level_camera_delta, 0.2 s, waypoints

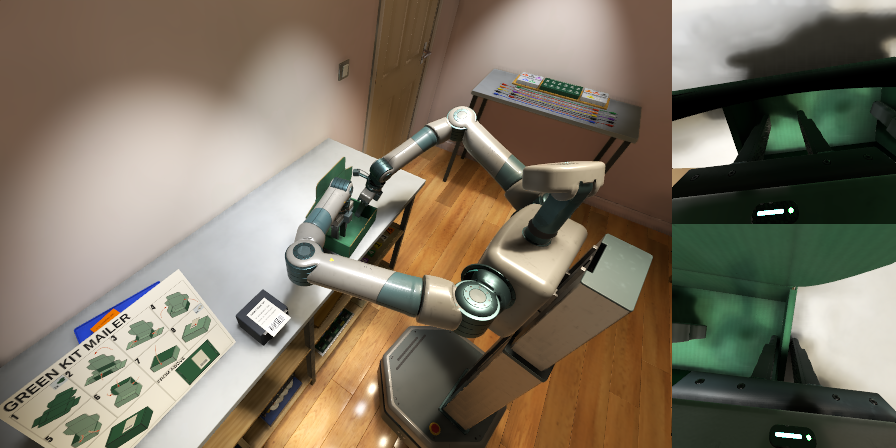R 139 967 986, -22 97 12, 50 0 87, 25. L 48 970 832, 2 100 -1, 50 0 87, 50. Base. Camera 1845, 3 73 68, 100 -4 0

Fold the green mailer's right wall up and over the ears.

R496471499495501491501 L500513500499500499500 B500500500
